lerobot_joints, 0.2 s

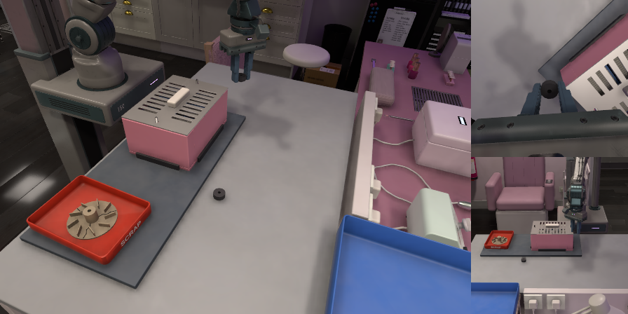R joints -9 23 -16 97 7 61 -151, 564 -27 1023, 0 0 -100, -62 -78 0, 27. Torso joints 498. Base. Camera 803 -760 1399, -24 72 -65, 94 35 5
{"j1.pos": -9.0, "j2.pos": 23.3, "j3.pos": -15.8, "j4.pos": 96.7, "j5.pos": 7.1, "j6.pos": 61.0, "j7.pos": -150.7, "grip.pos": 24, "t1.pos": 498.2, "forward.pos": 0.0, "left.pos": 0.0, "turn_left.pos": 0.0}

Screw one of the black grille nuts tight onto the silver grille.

{"j1.pos": -8.1, "j2.pos": 15.8, "j3.pos": -15.1, "j4.pos": 102.7, "j5.pos": 4.7, "j6.pos": 62.1, "j7.pos": -156.3, "grip.pos": 0, "t1.pos": 498.2, "forward.pos": -0.1, "left.pos": 0.0, "turn_left.pos": 0.0}
